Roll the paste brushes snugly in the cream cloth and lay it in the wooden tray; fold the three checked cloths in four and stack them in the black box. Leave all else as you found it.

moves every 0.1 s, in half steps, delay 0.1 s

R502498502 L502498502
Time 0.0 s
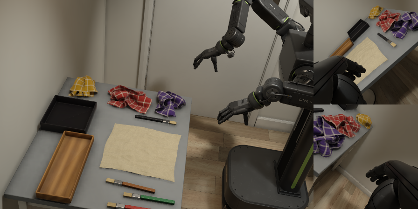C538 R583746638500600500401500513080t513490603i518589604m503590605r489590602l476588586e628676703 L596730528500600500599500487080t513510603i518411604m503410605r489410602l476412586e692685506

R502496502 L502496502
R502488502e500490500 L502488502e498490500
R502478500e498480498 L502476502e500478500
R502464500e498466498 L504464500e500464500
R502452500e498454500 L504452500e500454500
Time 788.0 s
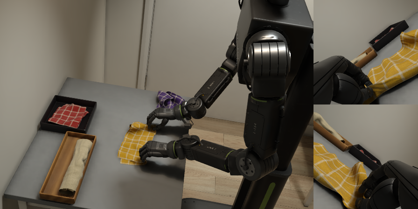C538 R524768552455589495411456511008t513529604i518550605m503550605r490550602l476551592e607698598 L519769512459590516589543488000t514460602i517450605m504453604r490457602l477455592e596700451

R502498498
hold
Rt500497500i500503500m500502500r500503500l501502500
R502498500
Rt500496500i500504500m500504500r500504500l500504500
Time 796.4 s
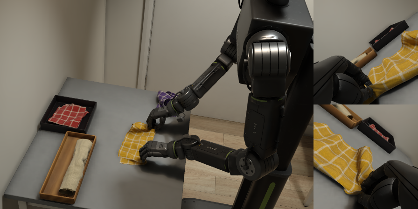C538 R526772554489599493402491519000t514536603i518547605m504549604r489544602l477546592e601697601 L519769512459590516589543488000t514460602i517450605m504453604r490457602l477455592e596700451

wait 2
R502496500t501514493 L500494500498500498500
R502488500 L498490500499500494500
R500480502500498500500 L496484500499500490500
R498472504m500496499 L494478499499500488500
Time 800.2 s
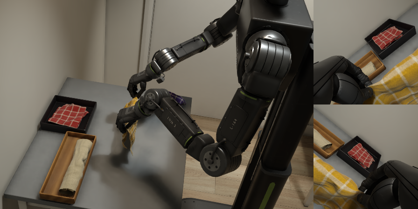C538 R505737561499600492401500513000t514536602i518547605m503548604r489544602l477545592e583687615 L499737516502599510599500487000t514460602i517450605m504453604r490457602l477455592e569698449

L502498496
hold
hold
hold
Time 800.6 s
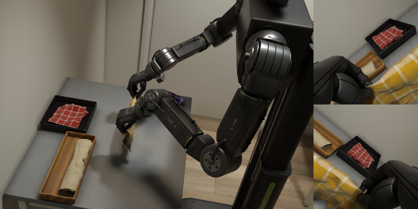C538 R505737562499600491401500513000t514536602i518547605m503548604r489544602l477545592e584687615 L499737515502599510599500487000t514460602i517450605m504453604r490457602l477455592e569698448

hold
hold
hold
hold
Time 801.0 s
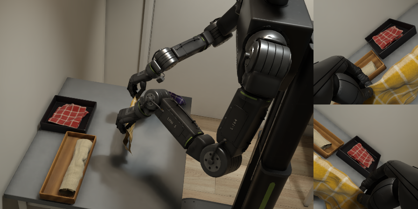C538 R505737562499600492401500513000t514536602i518547605m503548604r489544602l477545592e584687615 L499737515502599510599500487000t514460602i517450605m504453604r490457602l477455592e569698448

hold
hold
hold
hold
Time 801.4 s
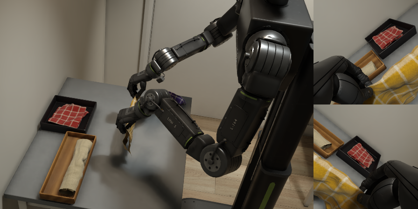C538 R505737562499600492401500513000t514536602i518547605m503548604r489544602l477545592e584687615 L499737515502599510599500487000t514460602i517450605m504453604r490457602l477455592e569698448

hold
hold
hold
R492498521500502500500 L490498521500502500500
R482500542 L478500544502504500500
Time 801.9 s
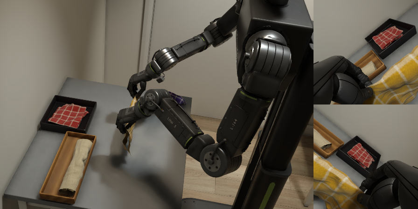C538 R505737562499600492401500513000t514536602i518547605m503548604r489544602l477545592e584687615 L499737515502599510599500487000t514460602i517450605m504453604r490457602l477455592e569698448

R474500562500504500500 L470498561502506500500
R469500571e491472531 L465500569504508498500
R467498573500504500500 L465498571504508498500
R469498573502504500500 L465498571504508500500
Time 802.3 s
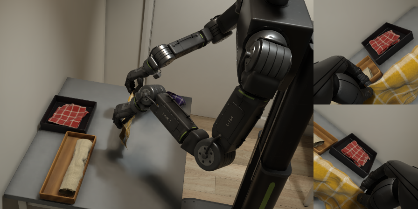C538 R501737569499600491401500514000t514536602i518547605m503548604r489544602l477545592e583684618 L495737523502599511599500484000t514460602i517450605m504453604r490457602l477455592e565699455

R469500571 L465496569504508500500
R469498571502504500500 L465498569e454484558
R469500571 L465498569504508500500
R467498571502504500500 L465498569504508500500
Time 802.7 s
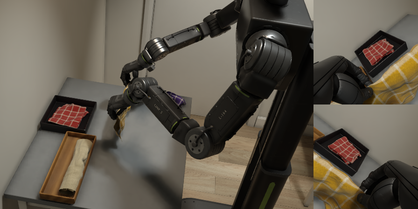C538 R496737581499600492401500516000t514536602i518547605m503548604r489544602l477545592e582680622 L489737534503599513598499480000t514460602i517450605m504453604r490457602l477455592e558697465

R467498571 L465498569504508500500
R469498567502504500500 L467498565504506500500
R479498548 L477498548
L487498525502502500500
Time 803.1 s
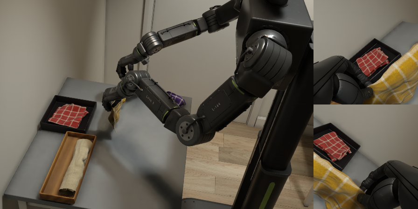C538 R490737593499600493402500518000t514536602i518547605m503548604r489544602l477545592e580677625 L483737546504599514597500476000t514460602i517450605m504453604r490457602l477455592e551694474

hold
R500496500
L502496498
hold
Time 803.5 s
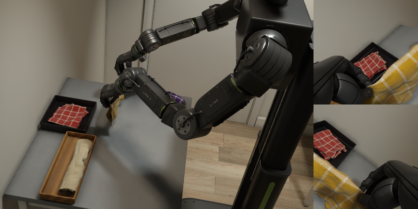C538 R489737596499600493402500519000t514536602i518547605m503548604r489544602l477545592e579676625 L481737549504599515597500475000t514460602i517450605m504453604r490457602l477455592e550692477

hold
hold
hold
R502498496 L502498496
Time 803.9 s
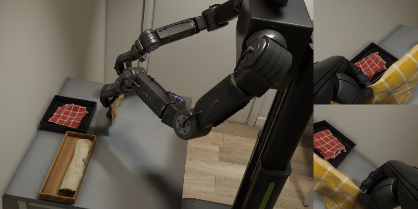C538 R489737596499600493402500519000t514536602i518547605m503548604r489544602l477545592e579676625 L481737549504599515597500475000t514460602i517450605m504453604r490457602l477455592e550692477

hold
hold
hold
hold
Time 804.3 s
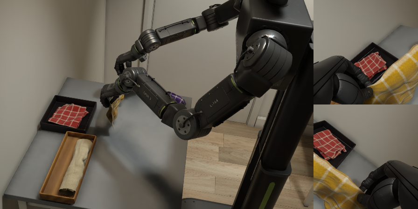C538 R489737596499600493402500519000t514536602i518547605m503548604r489544602l477545592e579676625 L481737549504599515597500475000t514460602i517450605m504453604r490457602l477455592e550692477

hold
R502496496
Re495504506 L502496498e496510500
Re495512510 Le494520497
Re497520512 Le492530497
Re497526514 Le490538497
Re497530514 Le490542497
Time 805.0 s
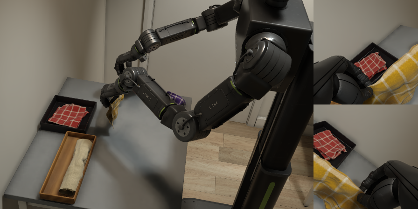C538 R489737596499600493402500519000t514536602i518547605m503548604r489544602l477545592e579678627 L481737549504599515597500475000t514460602i517450605m504453604r490457602l477455592e549695477

Re497534514 Le488546499
Re497534514 Le488546499
Re495534512 Le488544501
R500498498e495532512 Le490540501
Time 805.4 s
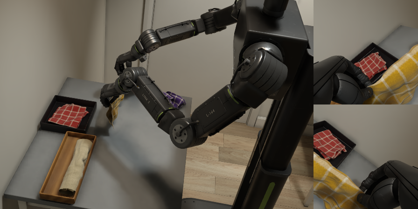C538 R489737596499600493402500519000t514536602i518547605m503548604r489544602l477545592e579683629 L481737549504599515597500475000t514460602i517450605m504453604r490457602l477455592e548702476

Re495528510 L502500496e490534503
Re495522506 Le492528503
R502500498
hold
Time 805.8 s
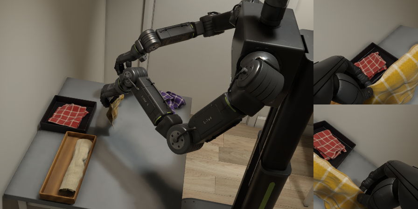C538 R489737596499600493402500519000t514536602i518547605m503548604r489544602l477545592e579687631 L481737549504599515597500475000t514460602i517450605m504453604r490457602l477455592e546708476

hold
hold
hold
Le476488483
L502498500e447472463
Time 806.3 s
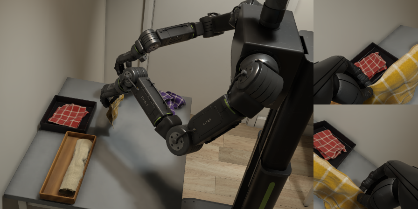C538 R489737596499600493402500519000t514536602i518547605m503548604r489544602l477545592e579688631 L481737549504599515597500475000t514460602i517450605m504453604r490457602l477455592e546709476

Le425452446
Le417438444
Le417426449
Le418416458
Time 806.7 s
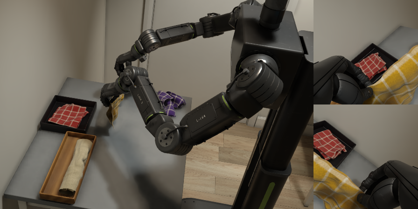C538 R489737596499600493402500519000t514536602i518547605m503548604r489544602l477545592e579688631 L481737550504599515597500475000t514460602i517450605m504453604r490457602l477455592e537704470

R502498498 Le421410466
R500498516 L499500512e430410495
R496498556 L491500551e449430545
R491498592 L485500587500502498500e473454590
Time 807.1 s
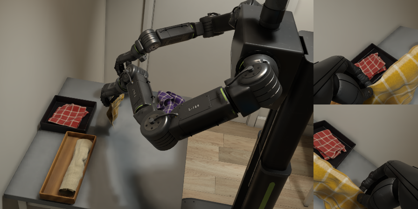C538 R488737597499600493402500519000t514536602i518547605m503548604r489544602l477545592e579688631 L481737551504599515597500475000t514460602i517450605m504453604r490457602l477455592e525691464

R489500613 L483500611e494472618
R489500613 L485500613502502500500e504474623
R490500605 L486500605e508466619
R489498591 L485500591e513466610
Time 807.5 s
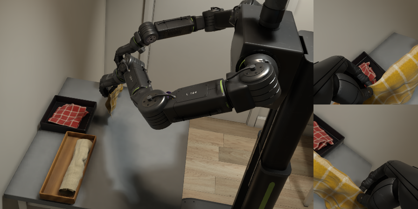C538 R486738614499600493402501518000t514536602i518547605m503548604r489544602l477545592e581683635 L478737567505599515597499474000t514460602i517450605m504453604r490457602l477455592e522684479

R488498575 L484498577
R490500559500502500500 L486500561502502500500
R489502545 L485502545
R487504529 L487506529
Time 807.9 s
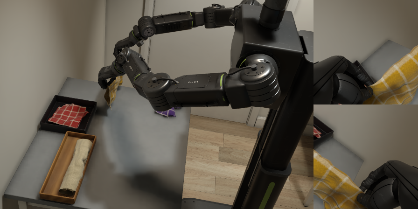C538 R484738626499600493402501519000t514536602i518547605m503548604r489544602l477545592e581680637 L475738579505599516596499474000t514460602i517450605m504453604r490457602l477455592e524679495

R486510515502502502500 L486512517
R487518505 L487518507
R490526501 L490526501
R496530500502500504500 L496530498502500504500
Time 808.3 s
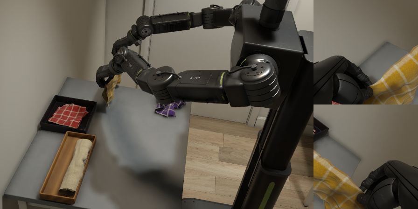C538 R482740629499600493402500520000t514536602i518547605m503548604r489544602l477545592e579681636 L472740583505599516596499473000t514460602i517450605m504453604r490457602l477455592e527678503

R504530496503500508500 L506530497503500510500
R517528496505500515500 L517528494506500517500
R527526495504500519500 L527526493506500521500
R535526493504500520500 L537526492508500521500
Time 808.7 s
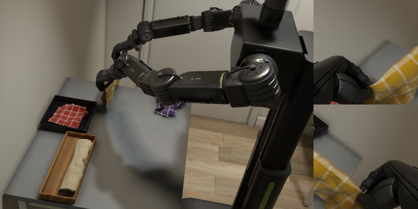C538 R482745629494600494402495520000t514536602i518547605m503548604r489544602l477545592e580683635 L473745583500598518596505473000t514460602i517450605m504453604r490457602l477455592e529680504

R541526492504500520500 L543526492506500521500
R547528491504500520500 L549526491506500519500
R551526491504500520500 L551526491506500519500
R553528489502500520500 L553528491506500519500
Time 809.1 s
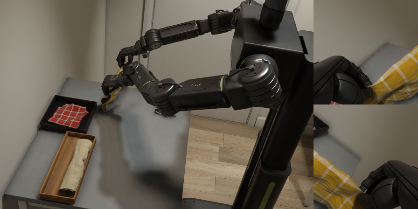C538 R488749629483598497403484519000t514536602i518547605m503548604r489544602l477545592e588685635 L479749582489597521595516474000t513460602i517450605m504453604r490457602l477455592e530686498

R551530489502500518500 L551530489506500519500
R549532491504500519500 L549532491506500517500
R545532490504500517500 L545532490506500517500e533542489
R545534492504500517500 L545534492504500517500e539542492
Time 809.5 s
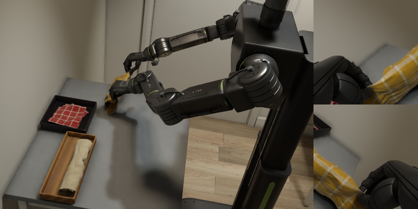C538 R495754627473596498405473519000t514536602i518547605m503548604r489544602l477545592e597690634 L486754581480595524593526474000t513460602i517450605m504453604r490457602l477455592e533692494

R545534492504500517500 L543534492504500517500
R543534492504500519500 L543534492504500517500
R543532492502500518500 L541532492506500517500e526522501
R541530494502500516500 L541530492504500517500
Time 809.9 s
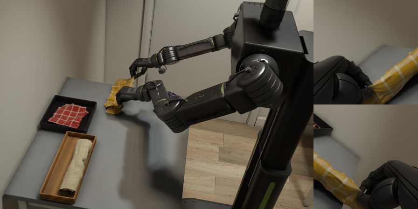C538 R502759626464593500408464518000t514536602i518547605m503548604r489544602l477545592e606696628 L492760580471592526590535475000t513460602i517450605m504453604r490457602l477455592e538699493

R539528494503500514500 L537526494505500515500
R537526494503502512500 L537526494503500512500
R535524493503502512500 L535524493503500512500
R535524495503502510500 L533522493503500510500
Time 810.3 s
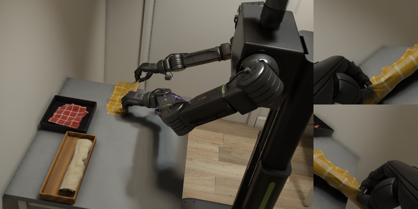C538 R507764626457590501411457518000t514536602i518547605m503548604r489544602l477545592e614703620 L498764579464589528587543476000t513460602i517450605m504453604r490457602l477455592e542702493

R533522495503500510500 L533522493503500510500
R531520495503500510500 L531520493503500510500
R531518495503500512500 L531518495505500511500e519508510
R527516495503500510500 L525514494503500510500e513504511
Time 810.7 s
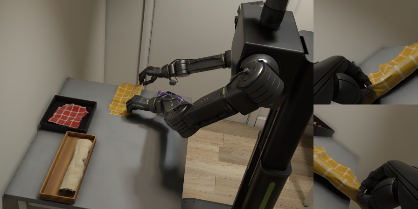C538 R512767625451587502414452517000t514536602i518547605m503548604r489544602l477545592e619707613 L503768579459586529585548477000t513460602i517450605m504453604r490457602l477455592e546704494

L517508496
hold
R504500498
L502500498
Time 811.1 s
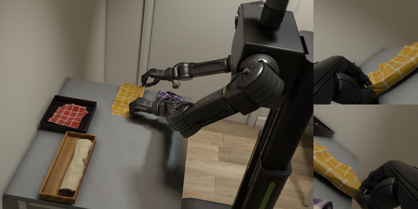C538 R514769625448585503416448517000t514536602i518547605m503548604r489544602l477545592e621709608 L505769578456585530583551477000t513460602i517450605m504453604r490457602l477455592e548705495

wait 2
Rt500511496i499492498m500497499 Lt501489495
Rt500509497i499493498m500498499 Lt500496498i500508497m500502499r500498501l499498500
R502498498t500508497i499494498 L502498498t499507502i500502500m500498501r500494501l500495500
R504498498t499503499i499497499m501500500r500503500l499502500 L504496498t499511503i501500500m500497501r500493500
R506496497t499494501i499503500m500503501r500507500l500504500 L504496496t499513503i500497500m500494501r500493500l500494500e507506495
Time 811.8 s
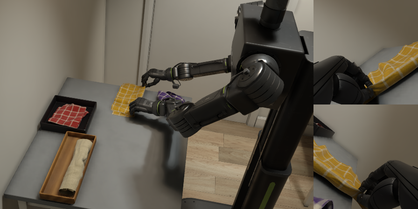C538 R514769625448585503416449517000t514536603i518547605m503548604r489544602l477545592e621709608 L505769578456585530583551477000t513462602i518450605m503453605r490454602l477453592e548705495

R506496497t499491501i500505500m500504501r500508500l499508500 L506496497t500509501m500496500l500495500e509510491
R506496497t499490501i500506500m499505500r500507500l500505500 L507496495i500496500m500497500r500496500l500495500e511512489
R508494497t499493501i500505500m500504500r500505500l500506500 L509494495t500503500i500497500m500498500r500497500l500496500e511510491
R510492497t500495500i500504500m500504500r500504500l500505500 L511494495t500503500i500497500m500497500r500497500l500496500e511510489
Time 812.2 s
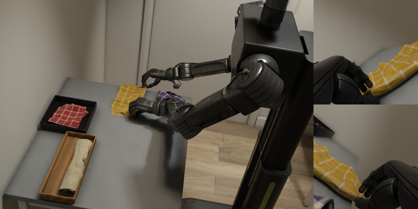C538 R515769625448586503416449517011t513528604i518551605m503552605r489552602l476552592e622709608 L506769578456585530583551477014t513474605i518448605m503447605r490447602l477446592e549706494

R517490496r500503500l500505500 L517492494e512512485
R523488494t500497500i500503500m500503500r500503500l500504500 L521490490t500502500i500498500m500497500r500498500l500498500e510514479
R525486494 L525484488r500498500e511516475
R520478496500498500500t500498500i500502500m500502500r500502500l500502500 L521478488500502500500t500501500m500499500e509514471
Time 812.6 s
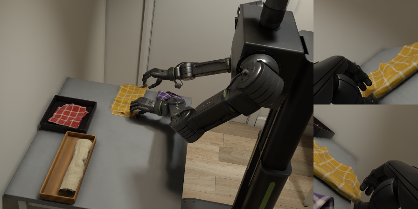C538 R517768624448586503416449517020t513523604i518556605m503556605r489556602l477558592e624708608 L508768577456585530583551477020t512477605i518444605m503444605r490444602l477442592e550708492

R514470497500494498500 L511468489500504496500e505514466
R508458503502488498500t500497500i500503500m500503500r500503500l500503500 L503458490501506494500e498510462
R503446508502486498500m500502500 L495446491501506492500
R501436514502484498500t500497500i500503500m500503500r500503500l500503500 L491436491501508492500
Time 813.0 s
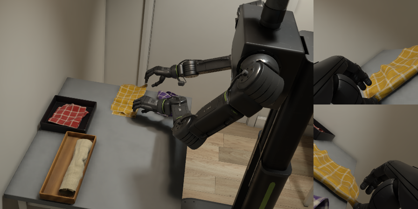C538 R520764624449586502415449515024t512521604i518558605m503558605r489558602l477560592e627705611 L510764576458585530583550476021t512478604i518444605m503443605r490443602l477442592e551710486

R500432516502484498500 L489432491501508492500
R500432518502482500500t500497500i500502500m500502500r500502500l500502500 L487430493501508492500t500499500i500501500m500501500r500501500l500501500
R498436520502476502500 L485434492499508492500
R494440523501472506500t500498500i500502500m500502500r500502500l500502500 L477436494499506494500t500498500r500502500l499502500
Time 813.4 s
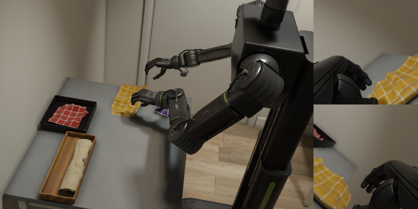C538 R520754627450586499414450506030t512518604i518561605m503561605r489562602l477563592e628695622 L509754575463587532584546472021t512478605i518444605m503443605r490443602l477442592e547709480

R489444527501468506500 L468438495499506494500t501493498i500503499m500502499e459476484
R485446533501468508500t500498500i500502500m500502500r500502500l500502500 L462440496499506492500t500499500i500501500m500501500r500502500l500502500e455472487
R483448534501466508500 L458442498499508492500t500494499i500503500m500502500e455468489
R481452532501466508500t500497500i500502500m500502500r500502500l500502500 L458444498499508492500t500502501i500500501m500501501r500502500l500502500e459468492
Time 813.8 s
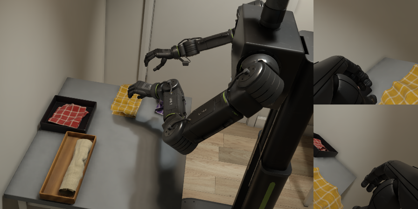C538 R518745631448585491415447492035t512516604i518563605m503563605r489564602l476565592e625685632 L504744574468589533585542469015t513473604i518446605m503445605r490445602l477444592e542706477

R483456528501466508500 L460446498499508492500t500498500i500501500m500501500e460468494
R487462525501468508500i500502500m500502500r500502500l500502500 L464450498499506494500t501493498i500505499m500503499r500502500e464470496
R492466523499470508500 L470452501499506494500t500499500i500502500m500501500l500501500
R494470520497472510500e467492511 L474454501t500496499i500503499m500502499
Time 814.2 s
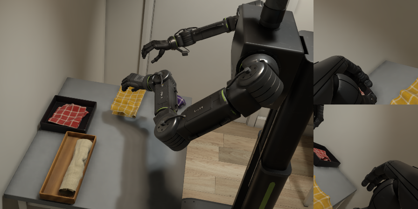C538 R515738636447583482421444477039t512513604i518565605m503565605r489566602l476567592e618677639 L498736574473591533586538465011t513471604i518448605m503447605r490447602l477445592e535701475

R496474518497472510500e467500507 L476456502498504496500t499503501i500499500m500499500
R497476514497472508500t501499500i500501500m500501500r500501500l501501500e465504505 L478458500498504496500t500498500i500502500m500501500r500501500l500501500
R497478512497472508500 L478460500498504496500t500503501i500498501m500499501
R497480512497474508500t500499500 L480462500498504496500t500497499i500502500m500501500l500501500
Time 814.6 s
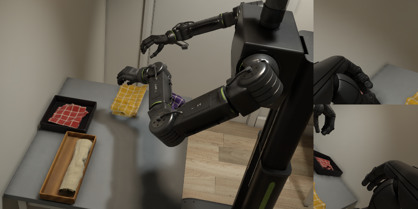C538 R514734639446579472428439466040t512513604i518566605m503566605r489567602l477568592e613676641 L494730575476591533586535463008t513470604i518450605m503448605r490448602l477446592e531697475

R497482510497474508500t500499500 L482464500498504496500t500502500i499500500m500499500
R497484508497474508500t500499500i500501500m500501500r500501500l500501500 L486466501498504496500t500497499i500503499m500501499r500501500l500501500
R497488506497472508500 L488468499498504496500t500503501i500499500m500501500
R500490502495476508500 L492474499498504496500t500500501i500501500m500501500
